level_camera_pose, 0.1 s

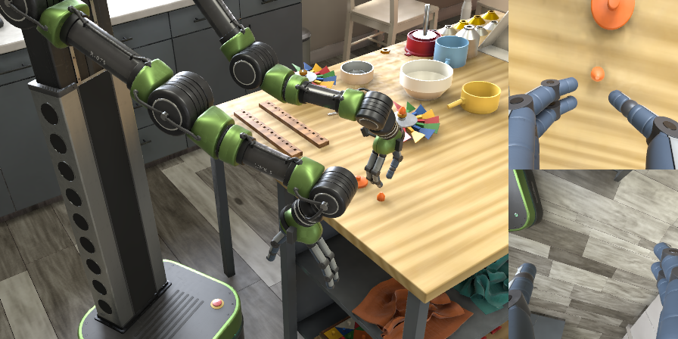R 49 880 911, 0 100 0, 85 0 -53, 126, tips 0 -75 146, 12 74 147, -12 74 147. L 295 932 1295, -5 100 -3, 78 6 62, 34, tips 0 26 145, 12 -25 146, -12 -25 146. Base. Camera 1810, -3 56 82, 100 6 0
R512720478500600500585500447126t500500500i500500500m500500500 L574733574495600497578506562034t500500500i500500500m500500500 B500500500

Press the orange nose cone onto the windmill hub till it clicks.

L574740572495600497578506562034i500499500
